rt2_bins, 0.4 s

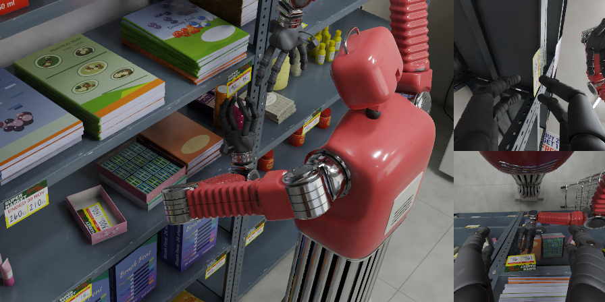R 291 1 1357, 0 0 -100, 0 100 0, 126, tips 18 -74 147, 18 74 147, -18 74 147, -18 -74 147. L 441 -26 1172, 41 -23 89, -91 -9 40, 30, tips 18 23 147, 18 -23 147, -18 -23 146, -18 23 147. Camera -472 1240 2294, 45 -62 -64, -76 -64 8

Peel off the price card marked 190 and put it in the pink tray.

0 128 128 128 128 128 128 0 128 128 128 128 128 128 128 128 128 128 128 128 132 126 156 127 127 130 195 128 128 128 128 128 128 128 128 128 128 128 128
